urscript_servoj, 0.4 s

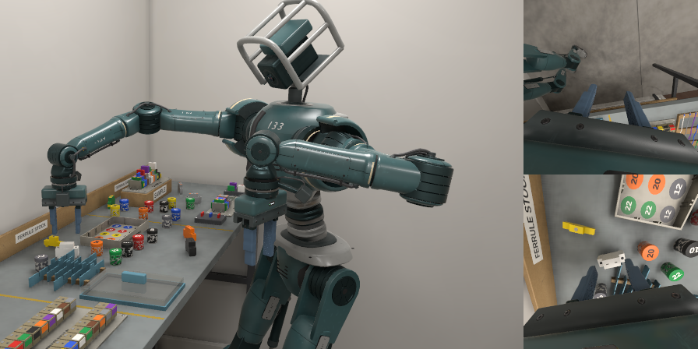R joints 95 31 -115 61 -74 73 -46, 590 -258 960, 0 1 -100, -96 29 1, 50. L joints 128 87 -118 125 -82 98 -26, 327 370 1080, -1 0 -100, 90 43 -1, 50. Torso joints 457. Base. Camera 793 1193 1457, -48 -85 -23, -88 48 4
servoj([1.6619, 0.5429, -1.9999, 1.0684, -1.2978, 1.2777, -0.8082]) # right
rq_move(140) # right
servoj([2.2393, 1.5163, -2.0570, 2.1799, -1.4322, 1.7101, -0.4614]) # left
rq_move(140) # left
set_torso([0.457])
set_base([0.000, 0.000, 0.0000])

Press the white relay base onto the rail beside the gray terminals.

servoj([1.6623, 0.5454, -1.9994, 1.0721, -1.2984, 1.2748, -0.8076]) # right
servoj([2.2395, 1.5158, -2.0567, 2.1818, -1.4333, 1.7107, -0.4596]) # left
set_base([-0.002, -0.001, -0.0016])
